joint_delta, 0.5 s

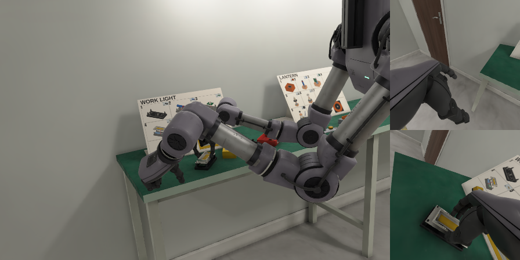R joints 18 5 94 -1 -75 10, 577 -324 43, 2 -1 -100, 99 -17 2, 38, tips 15 18 124, 23 70 126, 5 72 126, -12 43 56, -28 40 51. L joints 28 -6 98 17 -88 19, 607 134 143, -3 -51 -86, -100 -3 5, 58, tips 15 3 124, 25 -95 126, 5 -44 74, -11 -40 66, -27 -38 59. Torso joints 437. Base. Camera 338 881 493, 21 -94 -27, -98 -19 -10

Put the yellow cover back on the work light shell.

R507523551529443493531t500484500i502519500m500517500r500498507l500498506 L499499501499500500501t500500500i500500500m500500500r500500500l500500500 B500500500
